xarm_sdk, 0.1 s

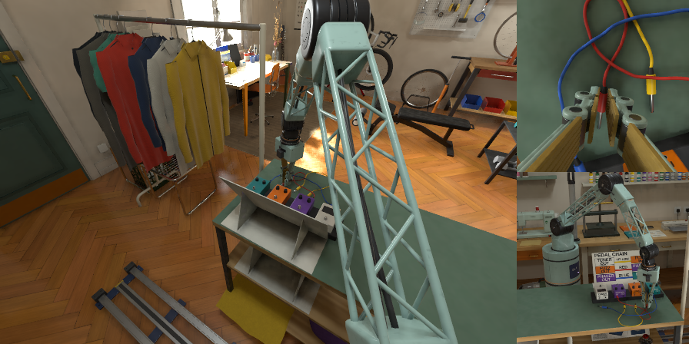R 858 -204 26, 0 0 -100, -97 -26 0, 11. Base. Camera 63 185 777, 75 -23 -62, -29 -96 0
arm.set_servo_cartesian([858.5, -204.4, 26.2, 180.0, -0.2, -75.1])
arm.set_gripper_position(54)
base.move(0.0, 0.0, 0.0)

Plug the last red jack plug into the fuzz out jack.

arm.set_servo_cartesian([858.3, -204.3, 54.0, 180.0, -0.2, -74.6])
arm.set_gripper_position(0)
